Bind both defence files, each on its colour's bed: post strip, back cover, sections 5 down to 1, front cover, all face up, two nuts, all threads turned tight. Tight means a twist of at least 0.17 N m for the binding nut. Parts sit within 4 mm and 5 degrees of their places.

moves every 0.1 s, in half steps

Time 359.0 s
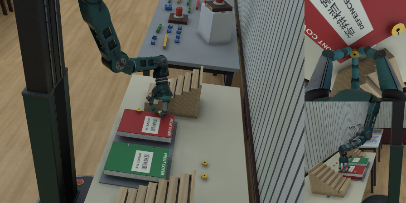C535 R529771618500600500480500598019t500481652i515508652m485509652e475690595

R502498499501622502500t500506497
R500498500501622502500t500507497m508495496
R500498500501624502500
R500498500501624502500i490494495m509495495
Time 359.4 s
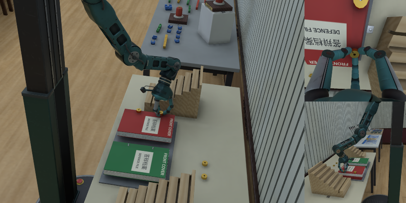C535 R529771618500600500563500578019t500481652i515508652m485509652e489684600

R500498500501624502500
R497498499501622502500
R497498499501622502500
R497498499500622500500t500508497m510494495
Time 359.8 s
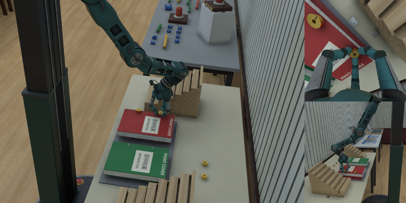C535 R529771618500600500600500501019t500481652i515508652m485509652e493683595

R497498499500622500500
R497498499502622499500
R498500501502624499500
R498500501502624499500t500506497i491494495m509494495
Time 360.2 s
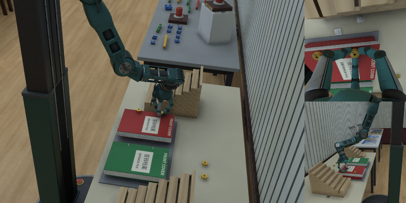C535 R529771617499600500563500423019t500481652i515509652m485509652e484689586

R496498501499622498500
R496498501499622498500i492495496m508495496
R497500503499622498500
R499498503499620498500i491494495m509495495
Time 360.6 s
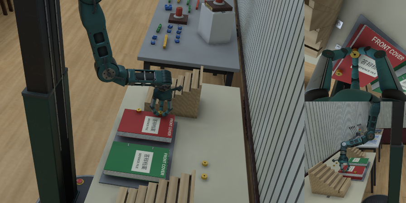C535 R529771617498600499481499402019t500481652i515509652m485509652e468693581

R499498503501610497500t500507497i490494495m510494495
R499498503500596496500i489493494
R499498503499584496500t500508497i489493494m510494495
R501498502499568496500i489493494
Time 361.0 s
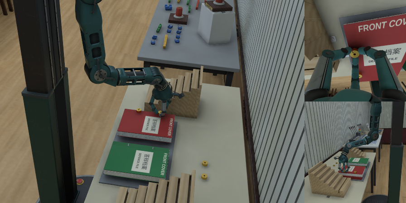C535 R528771617498600500424499435019t500481652i515509652m486508651e459694579

R501498504500538496500i490493494
Rm509495496
R503498501499500498500
Rt500507497i491494495m508495496
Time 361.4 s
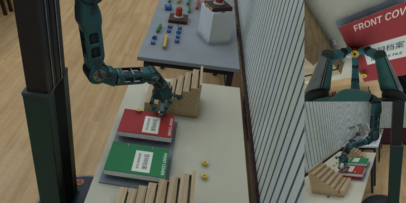C535 R528771617499600501417500444019t500481652i515508652m486508652e458694579

Ri491494495m508495496
R501498504499496498500t500504498i495496497m505497497
R501498502499490498500t500501500i499499500m501499500
R503496501499476498500t500499500i501500500m499500500
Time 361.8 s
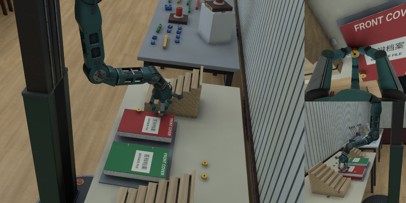C535 R528771617499600501420500440020t500480652i516509652m485508652e458694579

R503496501497454499500t500499500m498501500
R503496501499432498500t500498500i501501500m498501500
R502498499500414500500t500498500i501501499m497501500
R502500499502402499500t500497500i502501499m497502500
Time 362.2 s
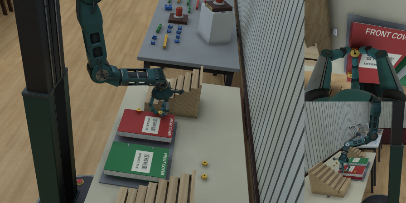C535 R528770617499600500460499408025t500477652i518510652m483510652e461694580

R503500501502392499500t500498500
R503500501502382499500i503502500m497502500
R503498501500378500500
R502498499500378500500i502501501
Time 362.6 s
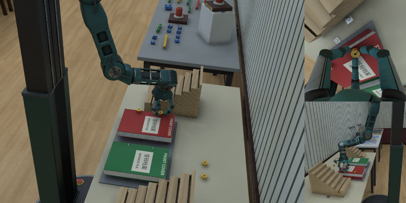C535 R529770618500600500542500409031t500476652i520512652m480512652e474692583

R500500500500378500500t500499500m499501501
R500500500500376500500
R500500500498378501500
R500500500498378501500
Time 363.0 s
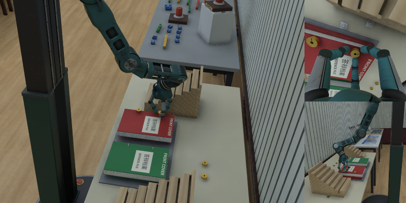C535 R529770618500600500597500476033t500475652i521512652m479512653e489686590

R500500500498378501500
R499498503500378500500
R499498503500378500500
R498500501500378500500
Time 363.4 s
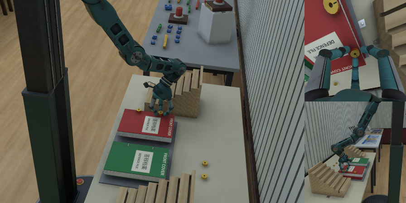C535 R529770618500600501580500560033t500475652i521512652m479512653e493682598

R500500500500378500500
R500500500500378500500
R500500500499378498500
R497500499499378498500
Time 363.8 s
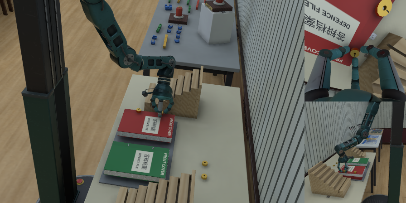C535 R529770618500600501505499600033t500475652i521512652m479512653e483686599

R497500499499378498500
R497500499500378500500
R497500499500378500500
R499500498502378499500
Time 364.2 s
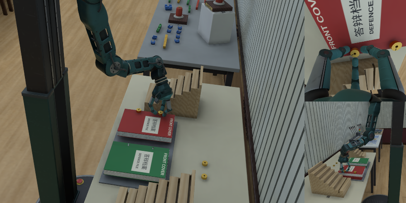C535 R529770618499600500425499566033t500475652i521512652m479512653e470692590

R499502498502382499500
R500502500502386499500
R500500500501398497500
R499500498501412497500
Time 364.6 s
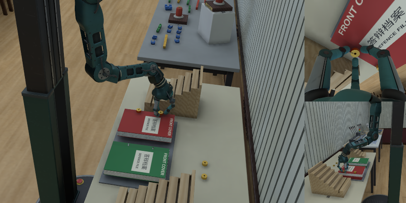C535 R529770618499600500400499494033t500475652i521512652m479512653e460694581

R499502498502420499500
R502502499502442499500
R502502499502472499500
R500500500500492500500
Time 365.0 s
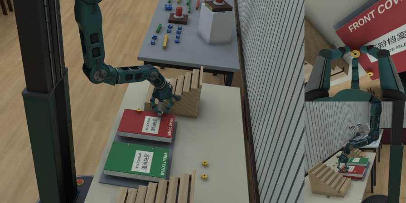C535 R529771618500600501408500461033t500475652i521512652m479512653e458694579

hold
Rm501499500
R499500498500506500500t500505500i496498500m505497500
R499500498500514500500
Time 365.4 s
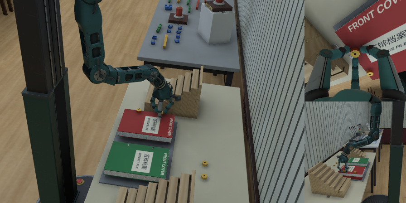C535 R529771618500600500407500464029t500477652i520511653m481511653e458694579

R500502500500530500500t500505500i496497500
R501502502500550500500t500503499i496498498m505497498
R500500500498570501500t500507497i490494496m511494495
R500500500498586501500t500509496i489494494m512493494
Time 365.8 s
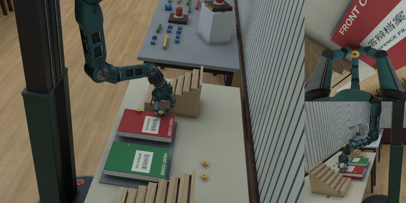C535 R529771617499600500400499503020t500480652i515509651m485509652e459694581

R501500502500598500500
R501498502500610500500t500509496i490494495m512493494
R501498502500618500500
R501500502500622500500i491495495
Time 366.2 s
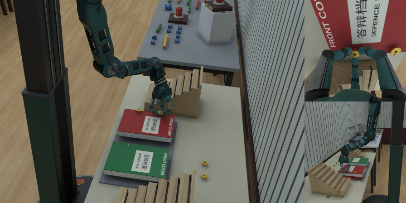C535 R529771618500600501433499574019t500481652i515509651m485509652e468693588

R501500502498622501500i491495496m511493494
R501498502499622503500
R502498499501622502500
R502500499501624502500
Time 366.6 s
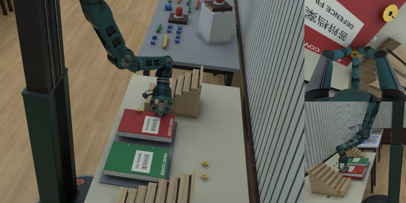C535 R529771618500600501514499599019t500481652i515509651m485509652e481687598

R500498500499624503500t500507497i492495496m510493495
R500498500499622503500m510494495
R499500498501622502500
R499500498500622500500i493495496
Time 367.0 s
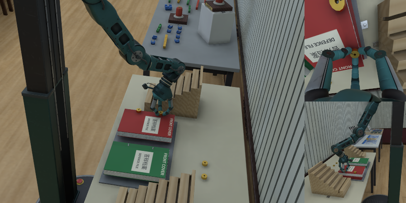C535 R529771618500600500586500551019t500481652i515509651m485509652e493682599

R499498498500622500500m509494494
R499498498500622500500
R499500498500622500500t500506497i493496496m509493494
R499500498500624500500t500507497i492495496m510493495
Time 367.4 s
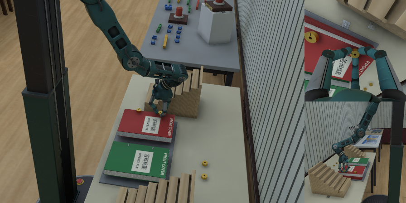C535 R529771618500600499594500466019t500481652i515509651m485509652e491685592

R497498499502624499500t500508496i491494495m511492494
R497498499502622499500t500510496i489493494m513491493
R498500501502622499500m513491493
R498500501499622498500m513491493
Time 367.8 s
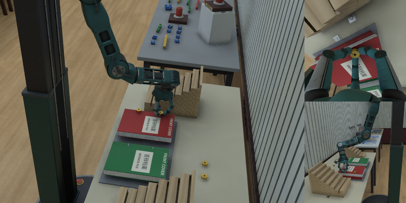C535 R529771617499600500533500406019t500482652i515509651m485509652e478691584

R498498501499622498500t500509496m513491493
R498498501499618498500i490494495m512491493
R498498501499614498500t500508496i491494495m511492494
R498498501499600496500m510492494
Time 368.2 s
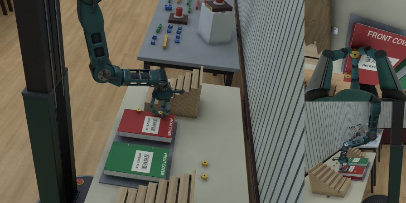C535 R529771617498600500452499412019t500481652i515509651m485509652e464694580

R498498501499588496500t500507497i491495496m510493495
R498498501499578496500i491494495m510492494
R499498503501554497500t500508496i490494495m511492494
Rm511492494
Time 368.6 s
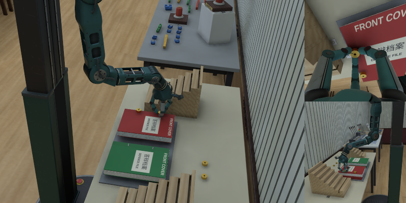C535 R529771617499600501418499443019t500481652i515509651m485508652e458694579

R501498502499504498500i490494495m510492494
Rt500509496m511492494
Rt500510496i489493494m512491493
Rt500508496i490494495m510493494
R501498502499492498500t500503499i496497498m504497498
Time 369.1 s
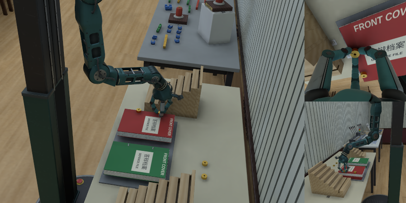C535 R529771617499600501417499444019t500481651i515509651m485508652e458694579

R501498502499484498500t500499500i501500500m499500500
R500496500499466498500t500499500
R500496500499444498500t500498500i501501500m498501500
R500496500499422498500t500498500i502501500m498501500
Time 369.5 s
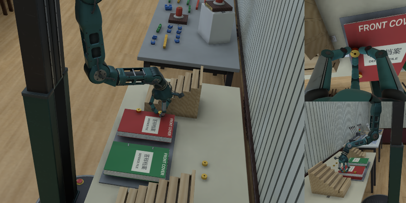C535 R528771617499600500433499426023t500479652i517510652m484509652e459694579

R502498499499408498500t500497500i503501500m497502500
R504500500502396499500t500499500
R504500500502386499500t500499500i502501500m497502500
R503500501500380500500t500499500i502501500m497502500
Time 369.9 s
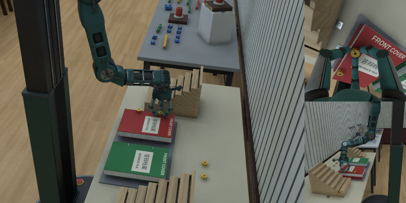C535 R529771618500600500500500400028t500477652i519511652m481511652e468693581

R500500500500378500500
R500500500500378500500
R500498500500376500500
R500498500498376501500i501501501
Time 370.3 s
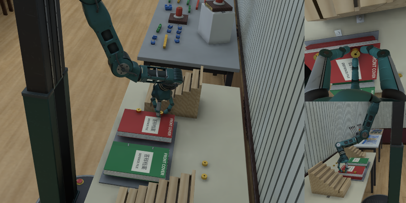C535 R529771618501600501577500436032t500476652i521512652m479512652e484689587

R500500500498378501500
R501500502498378501500t500499500
R501500502498378501500
R500498500500378500500
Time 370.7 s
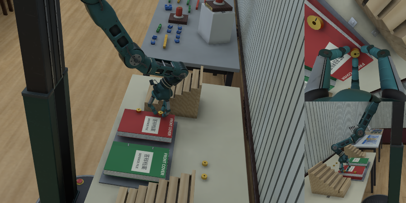C535 R529771618500600500598500520033t500475652i522513653m479512652e493683595

R498498501500378500500
R498500501500378500500
R498500501500378500500
R500500500500378500500
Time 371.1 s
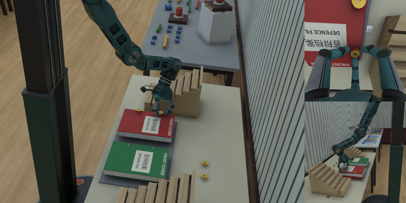C535 R529771618500600501547499588033t500475652i522513653m479512652e488684599

R500500500499378498500
R498500501499378498500
R497500499499378498500
R497500499499378498500
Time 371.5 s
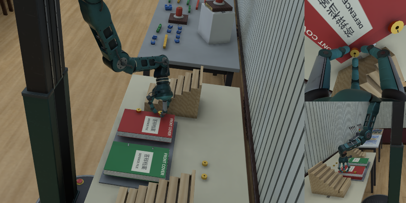C535 R529771618499600501461499592033t500475652i522513653m479512652e475690594

R499500498500378500500
R499500498500380500500
R499502498502384499500
R498502501502392499500
